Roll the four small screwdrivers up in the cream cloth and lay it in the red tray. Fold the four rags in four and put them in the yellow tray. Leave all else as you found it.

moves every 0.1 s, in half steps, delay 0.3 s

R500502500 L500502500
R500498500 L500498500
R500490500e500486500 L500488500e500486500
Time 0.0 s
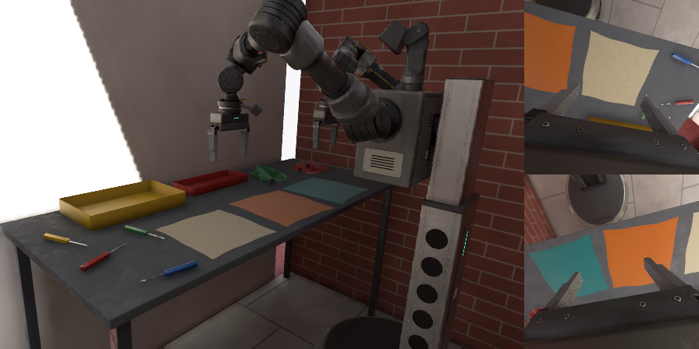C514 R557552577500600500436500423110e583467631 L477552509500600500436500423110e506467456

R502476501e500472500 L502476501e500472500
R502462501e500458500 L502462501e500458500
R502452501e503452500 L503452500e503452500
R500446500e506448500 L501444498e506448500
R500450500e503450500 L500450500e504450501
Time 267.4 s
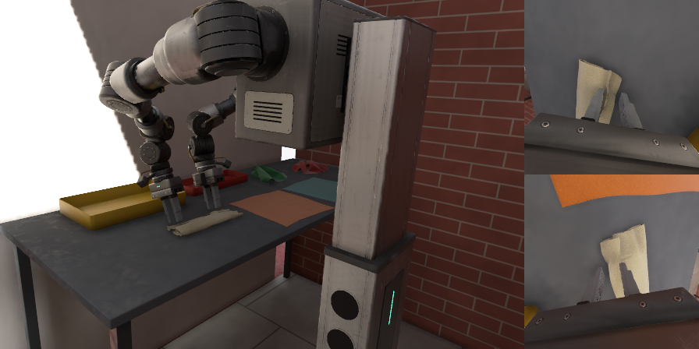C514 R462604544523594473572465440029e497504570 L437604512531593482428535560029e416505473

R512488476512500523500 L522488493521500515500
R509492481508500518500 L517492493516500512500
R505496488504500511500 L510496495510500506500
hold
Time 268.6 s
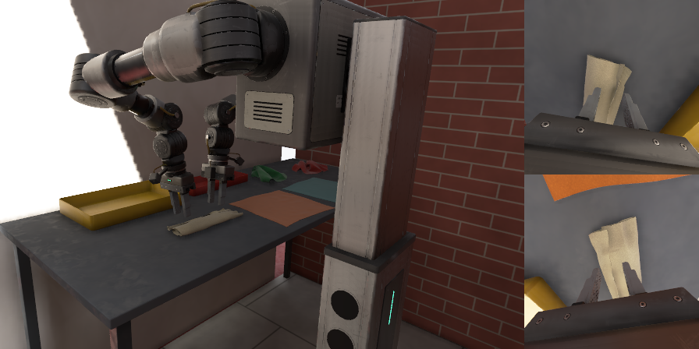C514 R464598538497599486577493436039e507501582 L442598511514599505424507564039e406502461

R491514498505502515500 L490516497505500515500
R491514498505500512500 L490516499504500514500
R492514501502500510500 L489516501502500510500
R492516503 L489514504
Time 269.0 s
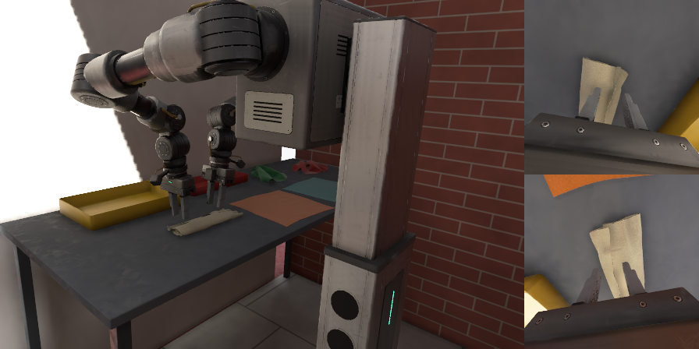C514 R463600538490599488577500436039e509502583 L440600511506600507423500564039e406502462

R491514508 L489512506502500501500
R488508508 L489508509
R487504510 L489504509
R488504511 L488504511
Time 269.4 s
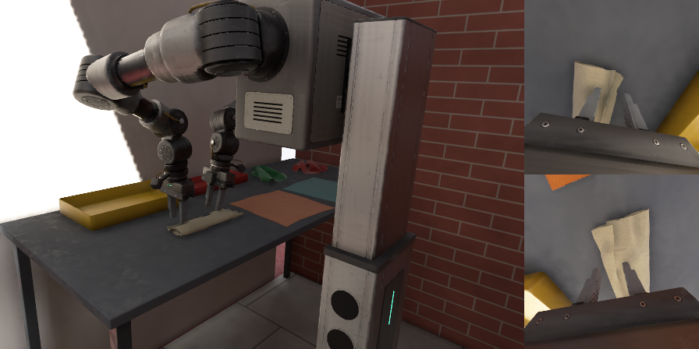C514 R461603539485598490576505436039e510504583 L438603511501600508423495564039e407503463

R488506511 L488506511
R489508509 L488508511
R489510509 L489508509
R491510508 L489510506
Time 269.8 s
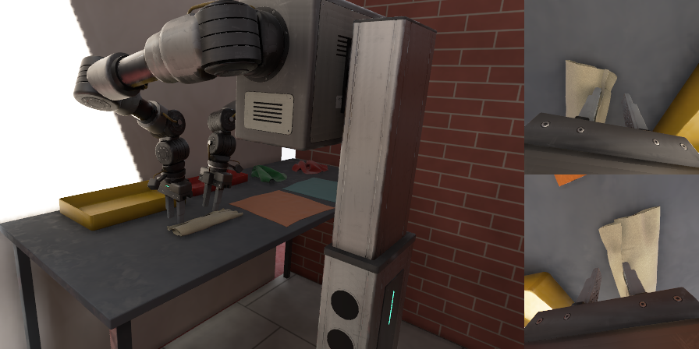C514 R459603541485598490576505436039e509505583 L436603513501600509423495564039e407503463

R491510508 L489512506
R491512508 L491512508
R488512508 L491512508
R488512508 L491512508
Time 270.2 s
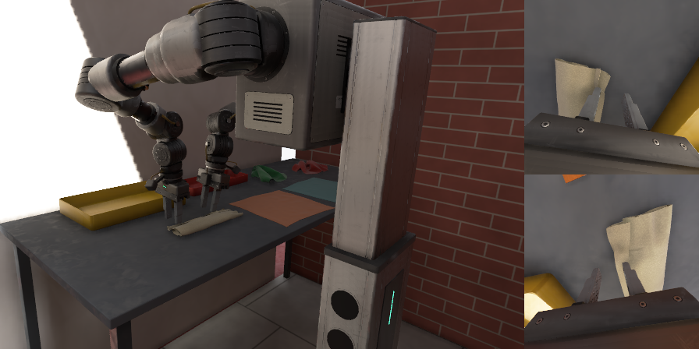C514 R456605543485598490576505436039e509506582 L433605515501600509423495564039e408504463

R488510508 L489510509
R489508509 L488508511
R489506509 L488506511
R488504511 L489504509
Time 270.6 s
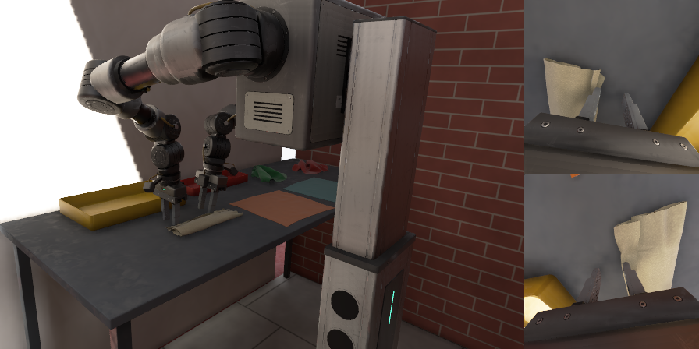C514 R454607544485598490576505436039e508506581 L432607517501600509423495564039e409505464

R488502511 L487504510
R488502511 L487502510
R489502509 L488502508
R492502506 L493502508
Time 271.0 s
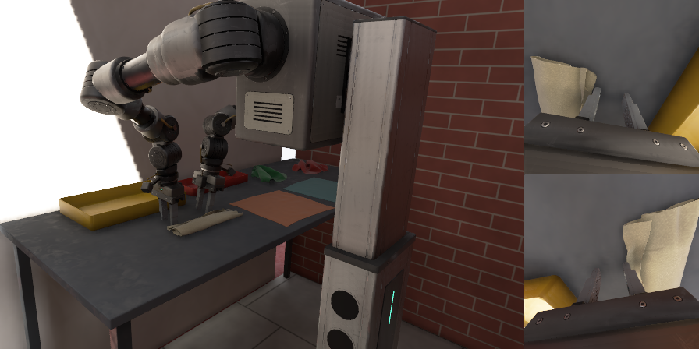C514 R451607546485598490576505436039e507507580 L429608519501600509423495564039e410506465

L496502505
hold
R500502500
hold
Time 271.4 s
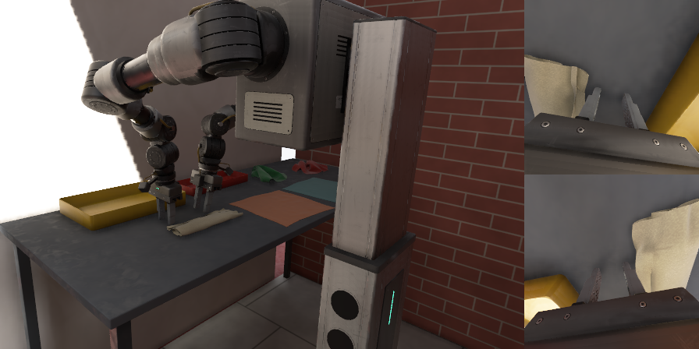C514 R450607548485598490576505436039e506507580 L427608521501600509423495564039e410506466

hold
R503492497501500498506 L504490498501500498506
R509480492500500497517 L511478494501500496517
R520470483 L523470486502500494500
R532470475497498497509e508476515 L535470478502500491525e480478480
R542476467495498496500 L546476474502500491500
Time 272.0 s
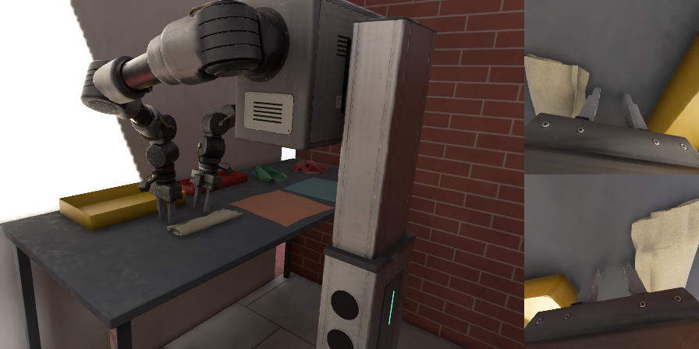C514 R450606547485598490576505436048e506507580 L428606520501600509423495564039e410505465

R547484464495500496506 L552484471502500491506
R547492461 L556494469502502491500
R548498460500500497500 L556496469502500494500
R548502460 L554500468502500494500
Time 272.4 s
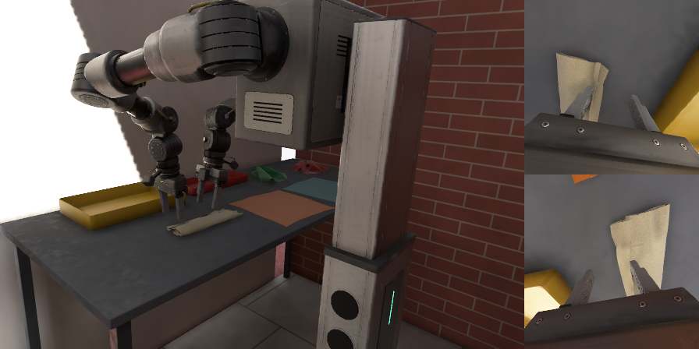C514 R458600541488598488577502436070e509502583 L436600515507599511423498564071e406502461

R547504461498500499500 L551504468503500497500
R535506472 L537506476
R523506483 L523506486
L510504495
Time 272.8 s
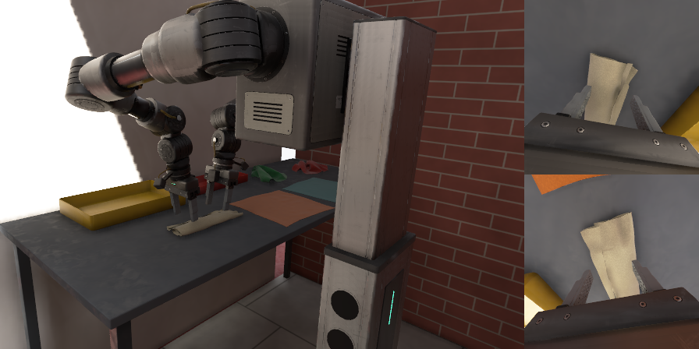C514 R466600534489599488577501436070e510504584 L446600509510599513423500564071e405504458

hold
R498502499
hold
hold
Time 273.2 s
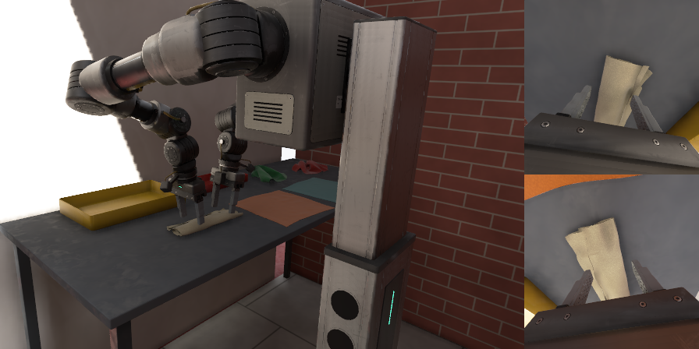C514 R470600531489598487577501436070e511506584 L450600507510599513423500564071e405506458

L500504500
R500506497 L500506500503500500500
R498510496502500501496 L501510498504500501496
R498512496502500504500e497500497 L500512497
R498512496502500504496 L501512498503500503492
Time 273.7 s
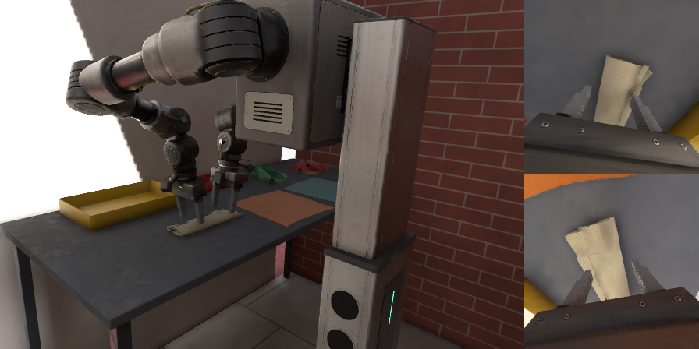C514 R470600531489599487577500436070e511506584 L450600507511599513423500564071e405506457

R498512496502500504500 L500512500503500503500e500504497
R500514494502500504500 L501514498504500501500e500502497
R498514496 L500514500504500501500e498502496
R500514497500500503500 L500514500e501510496
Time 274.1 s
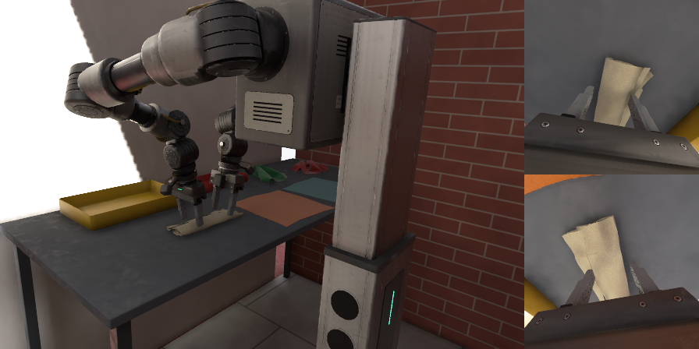C514 R470602530487598488577502436063e510506583 L450602507510598515423498564063e405507457

R500514497 L500514500e503512497
R500514500 L500514500e501508498
R500514500 L500514500
R500514500 L500514500
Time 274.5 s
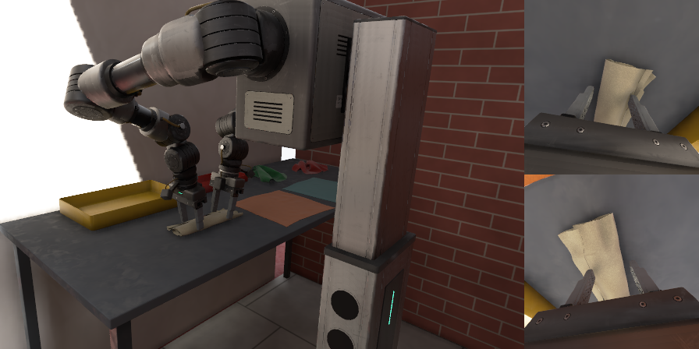C514 R470605529484598489577505436063e511509583 L450605506509598518423495564063e405509456

R500512500 L500512500
R500508500
L500506500
R500504500
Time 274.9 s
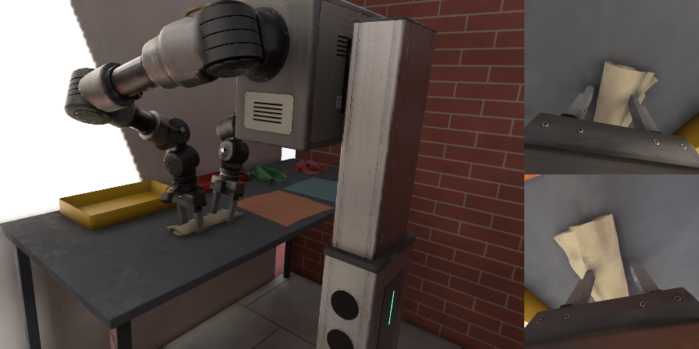C514 R470607529484598489577505436063e511510582 L450607506509598518423495564063e405510456

L500502500
hold
hold
L500502500
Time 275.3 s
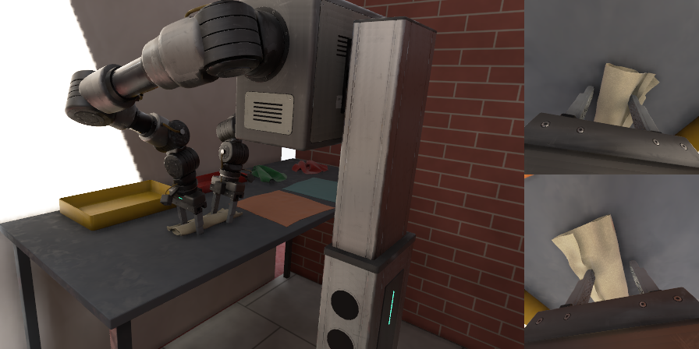C514 R469608529484598489577505436063e511511582 L450608506509598518423495564063e405511456

R500504500 L500504500
R500506500 L500506500
L502506501
R499506502500500500492 L499506502502500501493
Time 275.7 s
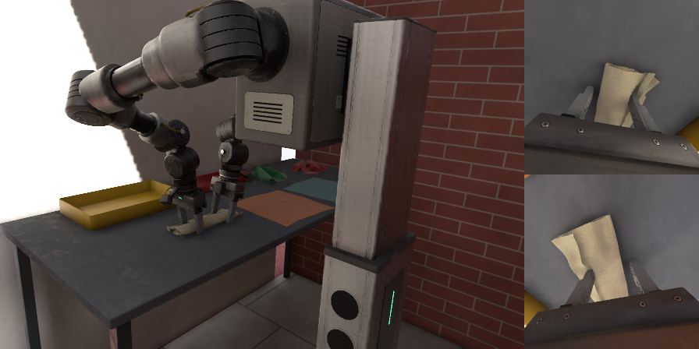C514 R469608529484598489577505436063e511511582 L450608506509598518423495564063e405511456

R495506503 L497506503
R495506503500500500485 L496506505502500501485
R492504506 L495506506
hold
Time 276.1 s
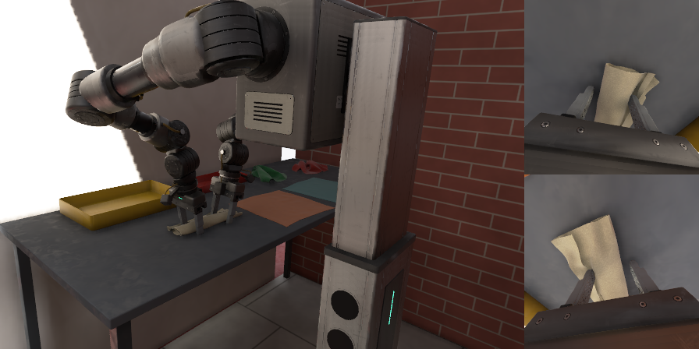C514 R469608529484598489577505436063e511511582 L450608506509598518423495564063e405511456

hold
R497506503502500501493 L496504505502500501493
hold
hold
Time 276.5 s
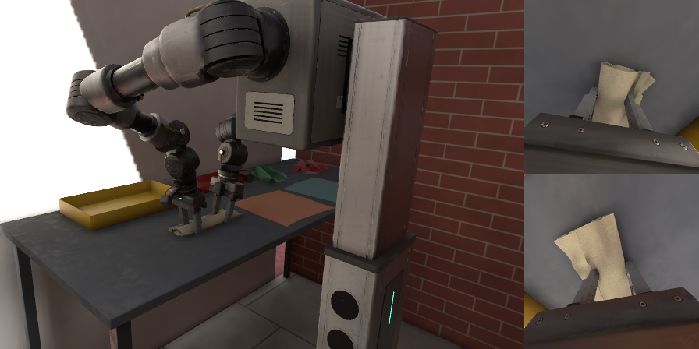C514 R469608529485598488577504436048e511511582 L450608507509598518424495564048e406511456

hold
R499506502500500500494 L497506503500500500494
hold
hold
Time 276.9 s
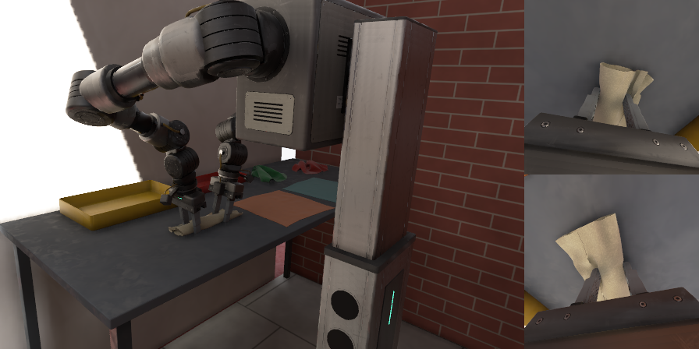C514 R469608530485598489577505436041e511511582 L450608507509598518424495564042e406511456

hold
R501506498500500500493 L497504500502498501493
hold
L499506502
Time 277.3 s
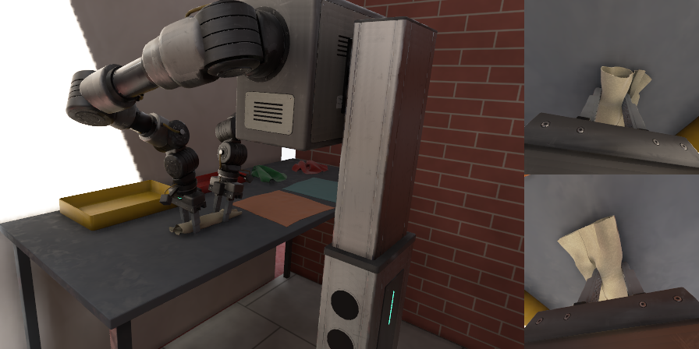C514 R469608530485598489577505436036e511511582 L450608507509598517424496565036e406511456

hold
R500504500500500500490 L499506502500500500490
R500506500500500500490 L499504502500500500490
R499506502500500500490 L497504503502500501490
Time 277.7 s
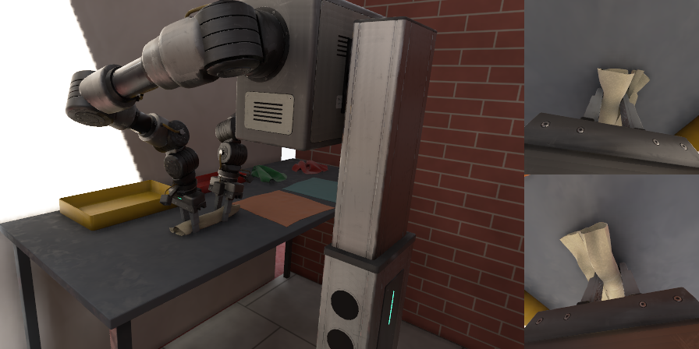C514 R469608530484598489577505436029e511511582 L450608507509598518423495564030e406511456

R500506500500500500490 L499506502502500501490
R499506502500502500491 L503506497500500500491
R499506502500502500491 L503506497498502499491
R497506503500502500491 L501506498498502499491
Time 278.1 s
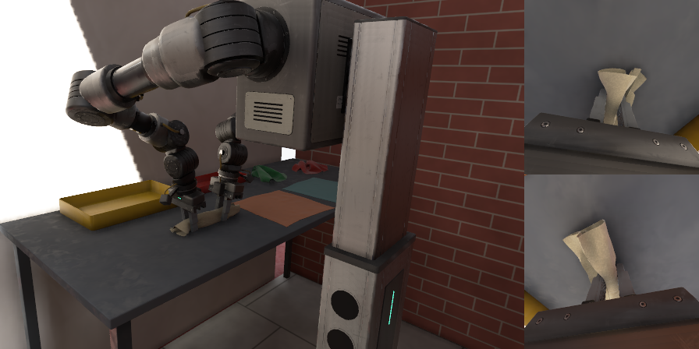C514 R469608529485598489577505437019e511511582 L449608507508598518423495564019e405511456

hold
hold
hold
hold
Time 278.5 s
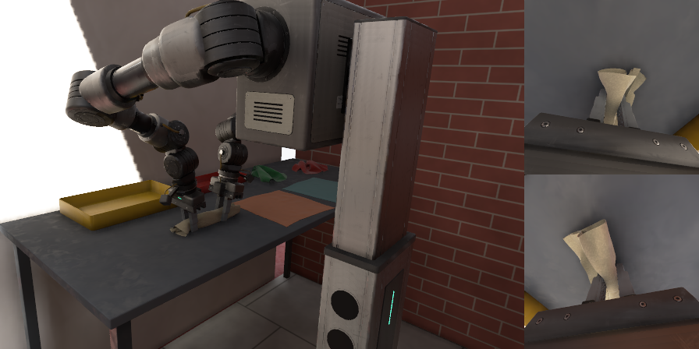C514 R469608529485598488577505437019e511511582 L449608507509598518423495564019e405511455

L501508498
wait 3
R497502503 L501504498
R497498503 L501500498
R497494503 L501494498
R499488502 L501488498
R500484500 L503484500
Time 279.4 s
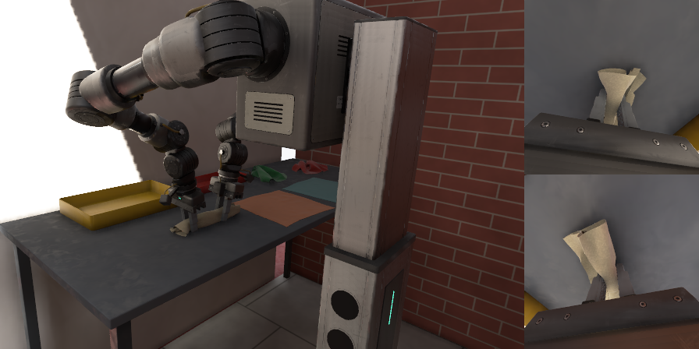C514 R469608529485598488577505437018e511511582 L449608507509598518423495564019e405511455

R500482500 L504484498500500500500
R499482502 L501482498
R499482502 L501482498
R499484502 L501484498
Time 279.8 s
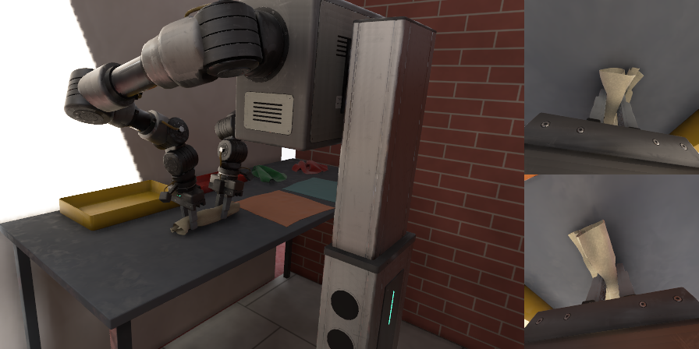C514 R469605529485598489577505436018e511509583 L449605507509598518423495564019e405509456

R500486500 L501488498
hold
R499498502
L501502498
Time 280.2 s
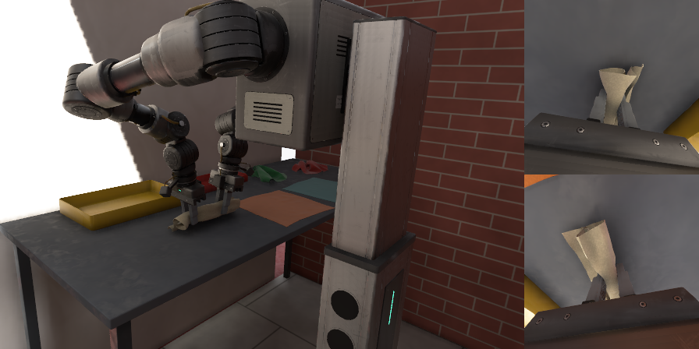C514 R469602530485598489577505437018e510507583 L449602507509598518423495564019e404507456

hold
hold
hold
R499488502 L501490498
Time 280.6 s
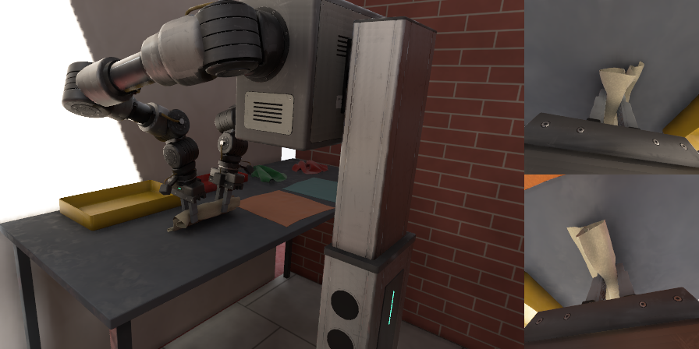C514 R469601530485598489577505437018e510506583 L449601507509598518423495564019e404507456

R499476502 L501478498
R499464502 L500464500
R500458500 L500458500
R500454500 L500456500
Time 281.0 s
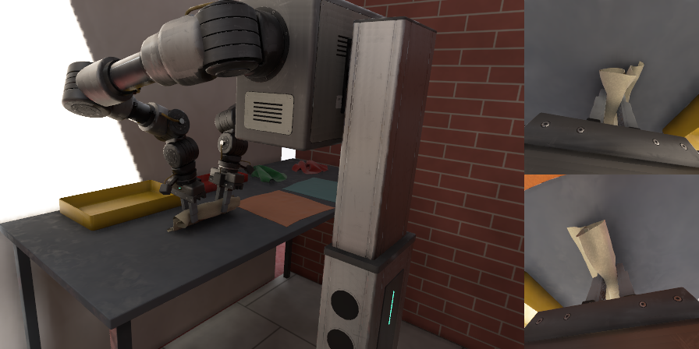C514 R469599530485598489577505437018e510504584 L449599507509598518423495564019e403505456

R498456499e495460506 L501458498e495460506
R498466499e496468505 L501468498
R500476500e497476503 L500478500
R500488500e500488503 L502490501
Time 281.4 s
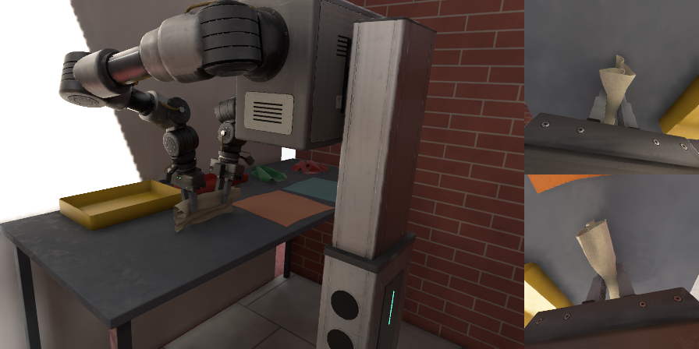C514 R469590530485598489577505436018e510498585 L449591507509598518423495564019e402499456

Re499490502
hold
L501502498
hold
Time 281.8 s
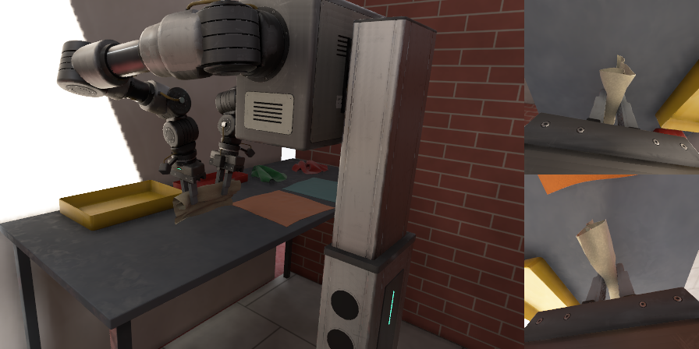C514 R469586530485598489577505436018e509495585 L449586507509598518423495564019e402495457

hold
hold
hold
hold
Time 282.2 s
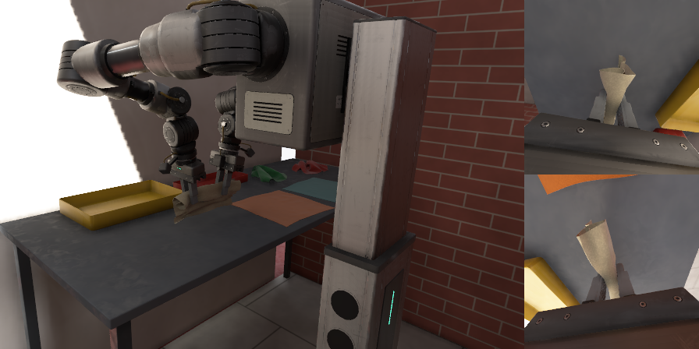C514 R469586530485598489577505437018e509495585 L449586507509598518423495564019e402495457

B501500498
B503500495
B505500492
B507500489
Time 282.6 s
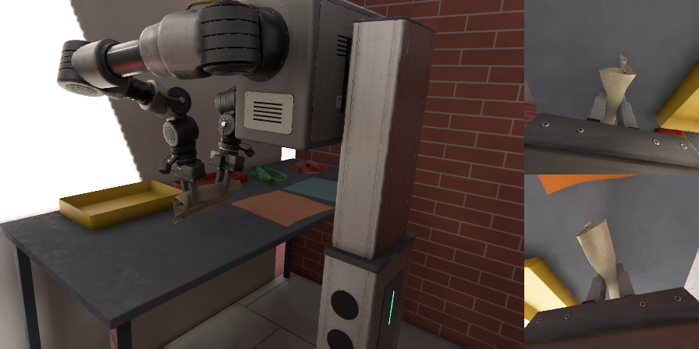C514 R469586530485598489577505437018e509495585 L449586507509598518423495564019e402496457

B508500487
B509500486
B509500485
B510500484
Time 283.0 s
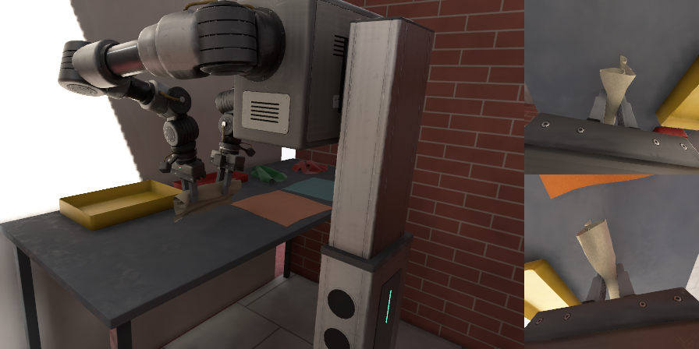C514 R469586532484598489576505435018e510495587 L449586510509598518425495565019e401496460

B511500483
B511500482
B510500483
B510500483
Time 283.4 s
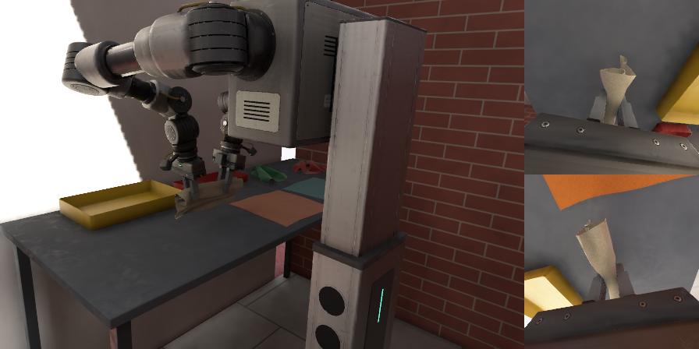C514 R470586537484598490573505432018e513495590 L449586516510598518427495569019e398496469

B510500485
B508500487
B507500489
B505500491
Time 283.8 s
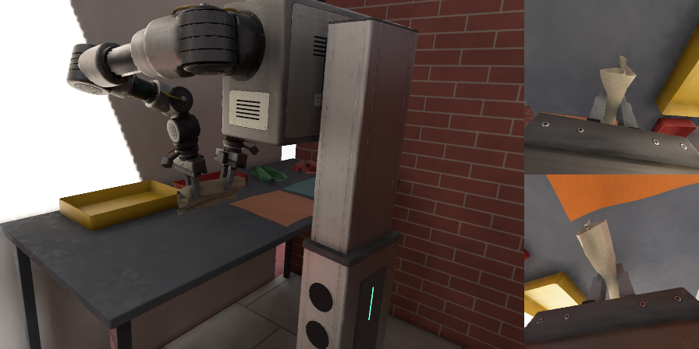C514 R471586544483598491569505428018e518495595 L449586525511598517431495572019e396496481

B504500494
hold
B501500499
B501500498
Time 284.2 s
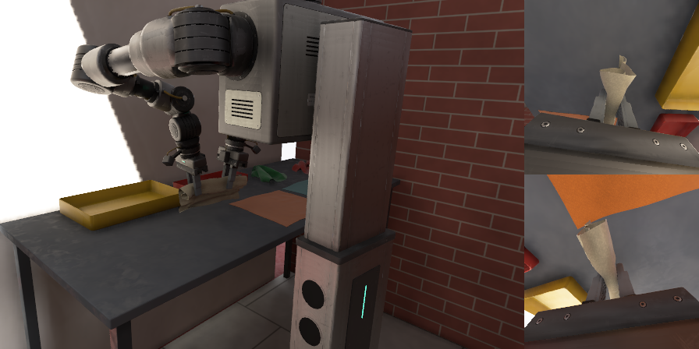C514 R472586548483598491567505426018e519495597 L449586529511598517433495574019e395496485

B503500495
B505500492
B507500489
B508500487
